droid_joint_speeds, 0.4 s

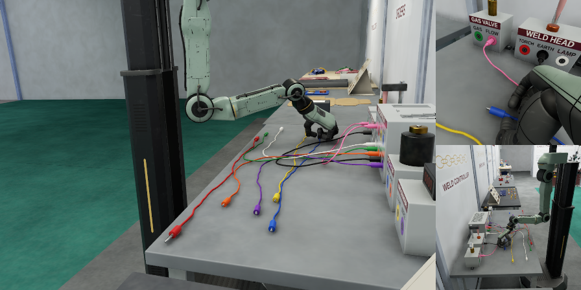R joints -19 -10 113 12 -65 28, 473 221 8, -10 45 -88, 99 1 -11, 10, tips 22 36 129, 23 77 131, 8 53 89, -14 49 80. Torso joints 687. Base. Camera 410 -1217 364, -23 94 -25, 97 23 -5

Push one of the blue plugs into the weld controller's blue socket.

[0.00, 0.00, -0.07, 0.01, 0.07, -0.02, 0.91, 0.000, 0.000, 0.000, 0.000, 0.000, 0.000, 0.000, 0.000, 0.000, 0.000, 0.000, 0.000, 0.000, 0.000, 0.000, 0.000]
